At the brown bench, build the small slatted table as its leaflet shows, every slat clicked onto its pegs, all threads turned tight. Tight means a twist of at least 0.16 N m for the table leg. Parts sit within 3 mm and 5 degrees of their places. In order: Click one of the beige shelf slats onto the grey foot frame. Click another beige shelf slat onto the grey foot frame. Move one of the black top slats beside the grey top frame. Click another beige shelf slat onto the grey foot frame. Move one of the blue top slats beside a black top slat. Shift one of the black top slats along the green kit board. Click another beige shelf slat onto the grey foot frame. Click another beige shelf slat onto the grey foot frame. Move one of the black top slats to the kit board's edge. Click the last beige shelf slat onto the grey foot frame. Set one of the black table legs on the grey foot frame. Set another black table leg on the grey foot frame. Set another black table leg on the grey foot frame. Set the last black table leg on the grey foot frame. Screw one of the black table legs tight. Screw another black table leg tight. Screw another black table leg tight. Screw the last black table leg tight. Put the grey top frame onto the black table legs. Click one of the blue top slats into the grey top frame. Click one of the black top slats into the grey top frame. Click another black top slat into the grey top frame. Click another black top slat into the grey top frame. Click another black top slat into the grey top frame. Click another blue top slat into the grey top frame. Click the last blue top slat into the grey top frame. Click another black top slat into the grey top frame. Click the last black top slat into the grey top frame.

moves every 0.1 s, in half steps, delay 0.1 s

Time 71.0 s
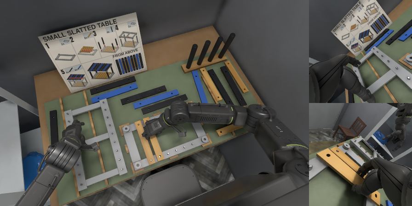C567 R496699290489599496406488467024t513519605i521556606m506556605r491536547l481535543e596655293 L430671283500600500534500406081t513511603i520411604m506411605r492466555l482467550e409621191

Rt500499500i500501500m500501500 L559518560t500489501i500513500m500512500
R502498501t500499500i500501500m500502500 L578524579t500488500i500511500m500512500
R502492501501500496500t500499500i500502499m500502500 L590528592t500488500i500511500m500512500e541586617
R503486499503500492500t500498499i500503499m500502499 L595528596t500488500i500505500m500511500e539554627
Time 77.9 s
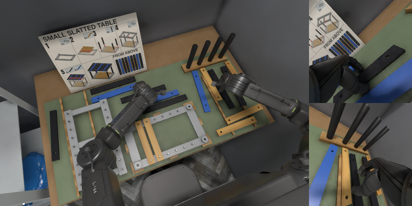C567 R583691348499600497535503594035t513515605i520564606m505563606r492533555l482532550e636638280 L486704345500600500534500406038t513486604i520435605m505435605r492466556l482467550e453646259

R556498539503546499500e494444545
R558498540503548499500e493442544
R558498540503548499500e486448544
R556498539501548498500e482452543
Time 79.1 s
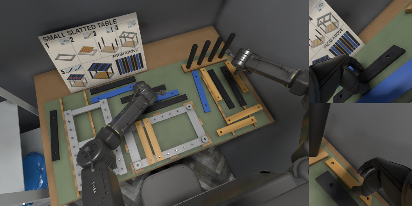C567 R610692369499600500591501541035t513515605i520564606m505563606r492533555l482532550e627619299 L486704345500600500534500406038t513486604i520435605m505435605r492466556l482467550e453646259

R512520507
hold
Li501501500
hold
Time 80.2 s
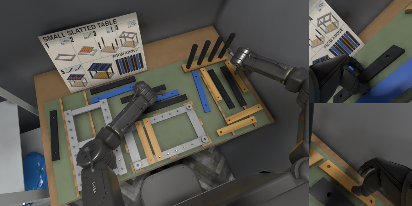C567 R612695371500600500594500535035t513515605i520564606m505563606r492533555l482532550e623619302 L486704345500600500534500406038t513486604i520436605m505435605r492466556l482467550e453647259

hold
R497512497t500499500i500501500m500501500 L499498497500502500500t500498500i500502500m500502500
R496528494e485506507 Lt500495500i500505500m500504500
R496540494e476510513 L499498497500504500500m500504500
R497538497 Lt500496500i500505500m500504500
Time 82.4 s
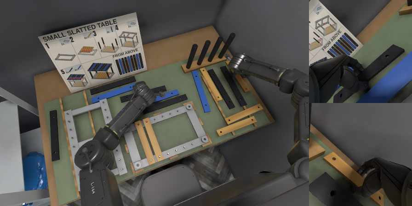C567 R613703371500600500594500535037t513515604i520564605m505564606r492533555l482532550e620621303 L486704344500600500528500404025t513480604i520443605m505442605r492466548l482466544e451646258

R499498497
Rt500504500i500496500m500494499 L499488497t503480494r500499499l500499499
R499498497500498500500 L497468497e489484507
Ri500496500m500499499 L482446498
R497498497502496501500t500503500i500496500 L456432499
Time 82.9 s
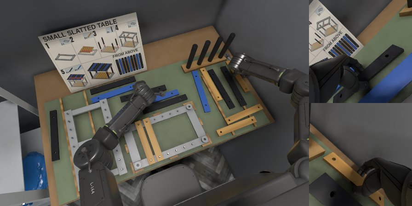C567 R613704371500600500594500535032t513518604i520561605m505563606r492533555l482532550e620621303 L486701344500600500528500404025t513480604i520443605m505443605r492465547l482465543e451646259

R497498497502496501500i500501501 L420428497500498500500
R497498497500496500500t500503500i500501500 L387430495
R499498497500496500500t500503501 L361442490500496500500
R499498497500496500500 L344462484500496500500e421466454
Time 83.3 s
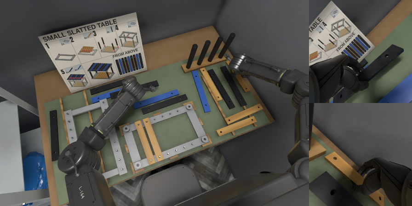C567 R613704371500600500593500537030t513520604i520562606m505562605r492533555l482532550e621621303 L473690344500600500528500404025t513480604i520443605m505443605r492465547l482465543e442640257

R501498498500496500500t500504500 L339484475500496500500e425470447
R501500496500496500500t500504499i500497500m500498500 L337504468500496500500e433478444
Rt501512497i499493499m500495499r500501498l500501498 L338518465500496500500e444484443
R501500496500496500500t502519494i499490498m500491498r500500497l501500498 L339526463500496500500
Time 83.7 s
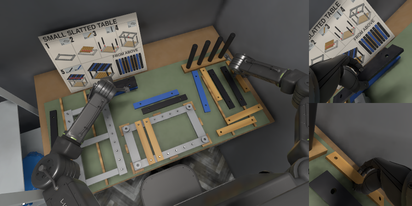C567 R613703371500600500592500539028t513522605i520562605m505562605r492533555l482532550e621621303 L446687341500600500531500405025t513480604i520443605m505443605r492465547l482465543e429635248

Rt501520493i499490497l501500498 L341528464500496500500
Rt501520493i499489497m499491497r500500498l501500498 L343528462500496500500
R499498497r500500498l501500498 L361528467
Ri499489498r500500498l500500498 L389530472502496501500
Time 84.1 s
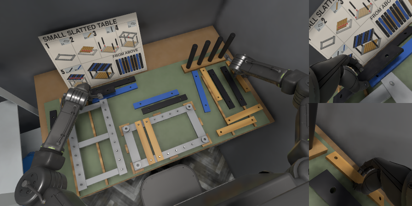C567 R613704371500600500591500540025t513523604i520561605m505561605r492534552l483533547e622621302 L420692335500600500532500405025t513480604i520443605m505443605r492465547l482465543e422634239

Rr500500498l500500498 L424536481
L455538488
Rr500500498l500501498 L479532492
L493520495499500502500
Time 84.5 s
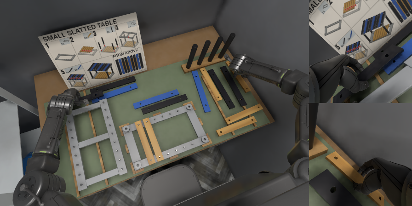C567 R613703371500600500591500540025t513523604i520561605m505561605r492533550l482533545e622621302 L407698332500600500534500406025t513480604i520443605m505443605r492465547l482465543e421634237

hold
Rr500501499l500501499
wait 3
R501498498r500501499
R503498499 L503498499
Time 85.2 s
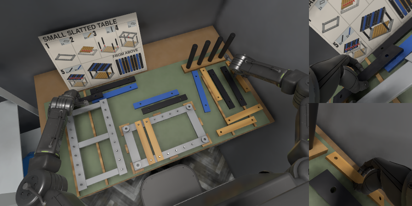C567 R613703371500600500591500540025t513523604i520561605m505561605r492534548l482535543e622621302 L407700332500600500534500406025t513480604i520443605m505443605r492465547l482465543e422635238

hold
hold
hold
R499478496 Lt501484496i498508498m500506498r500499500
R494460494500494500500 L501500496t500495499i499503499m500502499
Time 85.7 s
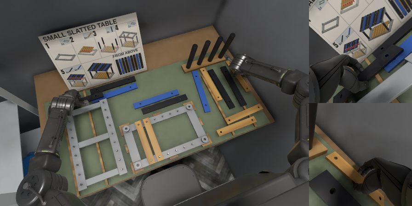C567 R613703371500600500591500540025t512523604i520561605m505561605r492535547l482535543e622621302 L407700332500600500534500406025t513480604i520443605m505443605r492465547l482465543e422635238

R477450481500482500500 L501498496t500501500i500499500m500499500r500501500
R459452466500464500500 L501496496t500501500i501499500m500499500r500501500
R436462447500446500500 Lt500502500i501498500m500498500
R421468435500432500500e545474470 L501494498t500502500i500498500m500498500
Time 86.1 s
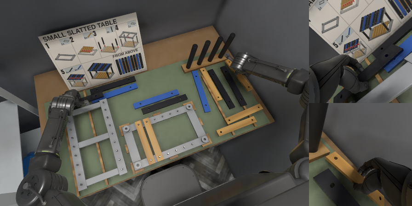C567 R610697369500600500588500548025t513523604i520561605m505561605r492535547l482535543e626617300 L407700332500600500534500406029t513482604i520441605m505441605r492465547l482465543e422635238

R411474427500424500500e541478470 L501492498t500504500i500495500m500495500r500500501l500500501
R406476424500420500500e532478476 L501490498r500502502l500500502
R405478423499420502500 L501488498r500501505l500501502
R404476425499420502500 L501486498r500501503l501502504
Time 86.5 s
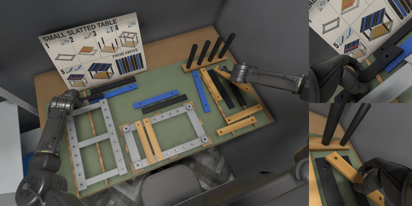C567 R597692358501600500562499579025t513523604i520561605m505561605r492535547l482535543e633613295 L407700332500600500534500406036t513485605i520436605m506437605r492466548l482465544e422635238

R406476425499420502500 L501486498r500500502l500501503
R406476424500418500500 L501486498r499499503l500500503
R406480424500418500500 L501484498l500500501
R406482424498418499500 L499484497r500499503l500500501
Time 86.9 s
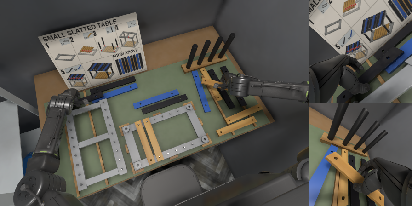C567 R581689346500600501521499598025t512523604i520561605m505561605r492535547l482535543e637612291 L407698332500600500534500406038t513486604i520435605m506436605r492466552l482467548e421634237

R404484425497418501500 L499482497r500500502l500500501
R404488425497418501500e492494510 L501484498
R404492425499418502500 L501482496
R405496423499420502500 L501482496
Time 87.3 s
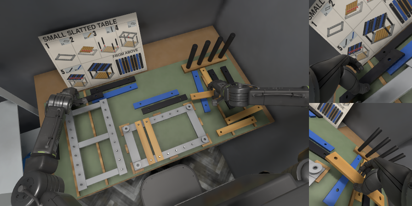C567 R565686334501600500475500597025t512523604i520561605m505561605r492535547l482535543e638611291 L407695332500600500534500406038t513486604i520435605m506436605r492466555l481467549e421633237

R405498423499420502500 L499482496
R405502423500418500500 L501482498
R404506425500418500500e452502544 L501482498
R404510425500418500500e439498552 L501482498e495488502
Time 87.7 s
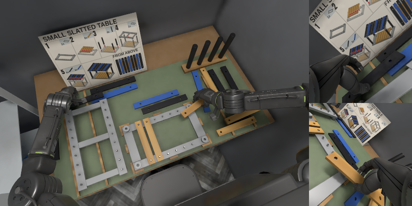C567 R550686322501600500435500576025t512523604i520561605m505561605r492535547l482535543e634612295 L407692332500600500534500406038t513486604i520435605m506436605r491466555l481466549e420632236

R404512425499418502500e424494557 L501482498
R406514424499418502500 L501484498
R406514424499420502500 L501486498
R406514424500420500500 L501486496
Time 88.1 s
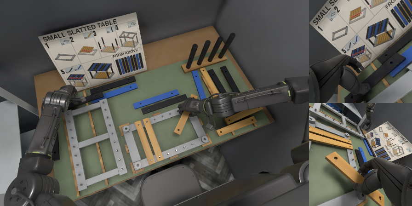C567 R534688309501600501408500538025t512523604i520561605m505561605r492535547l482535543e623611303 L407690332500600500534500406038t513486604i520435605m506436605r491466555l481466549e419631236

R404512425498420499500t501518494i499488497m500490497r499501500 L501486498
R406512425500420500500e344448556 L501488498
R416512433500428500500 L501490498
R431516443500440500500 L501492498
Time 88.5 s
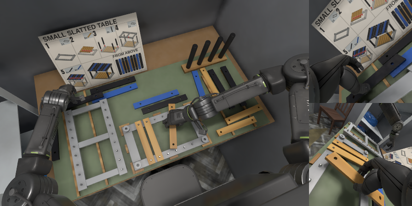C567 R518690297501600500400501493025t512523604i520560605m505560605r491536547l482535543e603607313 L407688332500600500534500406038t513486604i520435605m506436605r491466555l481466549e418630236

R452522461500460500500 L503492497
R473526475499476502500 L503492497
R490522488499488502500
hold
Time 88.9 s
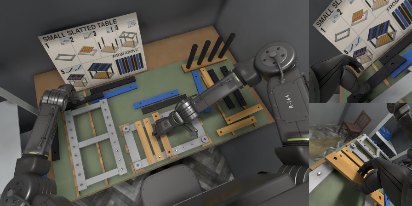C567 R508694290501600501406501466025t512523604i520560605m505560605r491536547l482535543e583601316 L407687332500600500534500406038t513486604i520435605m506436605r491466555l481466549e418630235

hold
hold
hold
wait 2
R503500497
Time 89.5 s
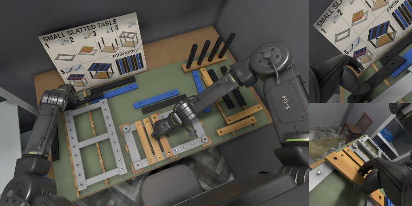C567 R508695289500600500407500463025t512523604i520560605m505560605r491536547l482535543e581601316 L407687332500600500534500406038t513486604i520435605m506436605r491466555l481466549e418629235

R505500498
hold
Rt503519494
hold
L503498499
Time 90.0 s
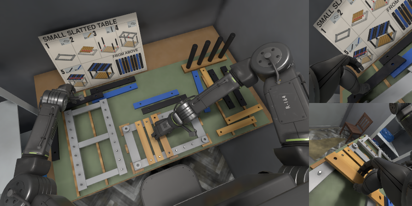C567 R508695289500600500407500464025t512523604i520560605m505560605r491536547l482535543e581601317 L407687332500600500534500406038t513486604i520435605m506436605r491466555l481466549e418629235

hold
R501500498500502500500
R501504498
R499506497498504499500
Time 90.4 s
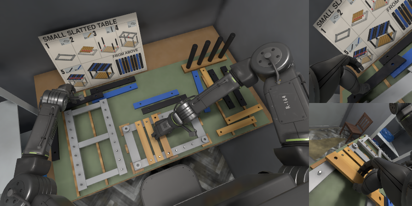C567 R508695289500600500407500464025t513523604i520560605m505560605r491536547l482535543e581601317 L407687332500600500534500406038t513486604i520435605m506436605r491466555l481466549e418629236

R501508498
R501508498497502501500
R504510499497500508500
R506510500495500513500
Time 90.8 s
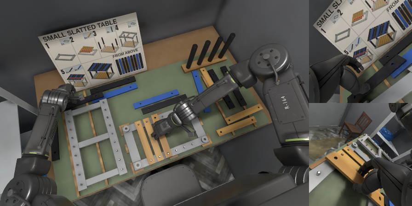C567 R508697289500600499406500465025t513523604i520560605m505560605r491536547l482535543e581603317 L407687332500600500534500406038t513486604i520435605m506436605r491466555l481466549e418629236

R506510500496500518500
R507506498494500517500
R505504498
hold
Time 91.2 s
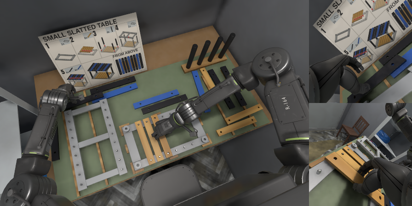C567 R508698290492600497407492465025t513523604i520560605m505560605r491536547l482535543e585607316 L407687332500600500534500406038t513486604i520435605m506436605r491466555l481466549e418629236

hold
hold
hold
Rt501514496i499492498m500493498
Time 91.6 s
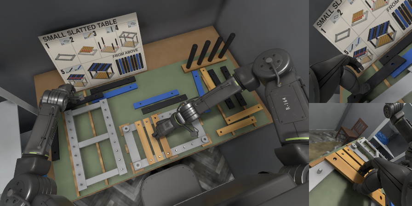C567 R508699289490599496407489465025t513523604i520560605m505560605r491536547l482535543e586608316 L407687332500600500534500406038t513486604i520435605m506436605r491466555l481466549e418629236

R503500499t500505499i500497499m500498499
Rt500499500i500501500m500501500
R503498499t500499500i500501500m500501500
R501492496503500497500t500499500i500502500m500502500
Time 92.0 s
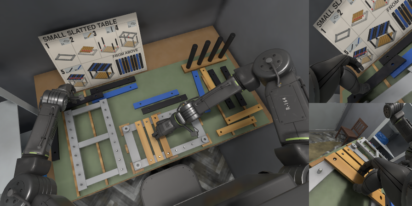C567 R508699290490599496407489465027t512522604i520561605m505561605r491536547l482535543e586608316 L407687332500600500534500406038t513486604i520435605m506436605r491466555l481466549e418629236

R501484496505500493500t500498500i500502500m500502500
R501480496507500488500t500497500i500503500m500503500
R504478499506502483500t500495500i500501500m500501500r500500501l500500501
R510486502507502481500i500499500m500499500r500498505l500499505
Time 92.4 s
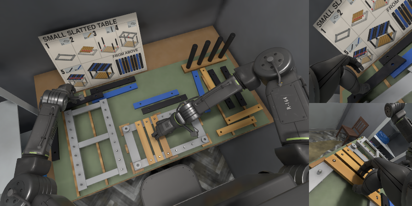C567 R508697290493600497407493465032t512519604i520564605m505564605r491536547l482535543e586606316 L407687332500600500534500406038t513486604i520435605m506436605r491466555l481466549e418629236

R518492504508502479500i500499500m500499500r500499504
R523500506508500479500l500499502
R523506506507500481500r500500502l500500501
R518510504l501500501e494498500
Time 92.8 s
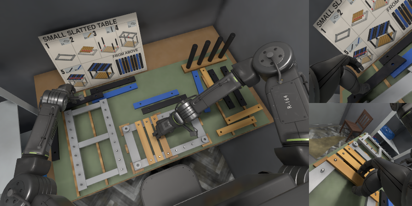C567 R511695291504600502406505466035t512516604i520564605m505563605r491535551l481534547e582600316 L407687332500600500534500406038t513486604i520435605m506436605r491466555l481466549e418629236

R510512502
R506516500r500500502l501500501
R505518498l500500501e506528500 Le504502506
R503520497l500500501e511534500
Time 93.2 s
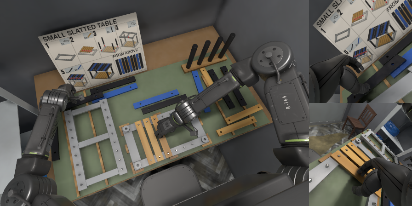C567 R513697291510599503406510466035t512516604i520563605m505563605r491534553l482533548e581600316 L407687332500600500534500406038t513486604i520435605m506436605r491466555l481466549e418630235

R504522499m500501501r500500501
R506522500i501502501
Ri501503502m500503502r500499501
hold
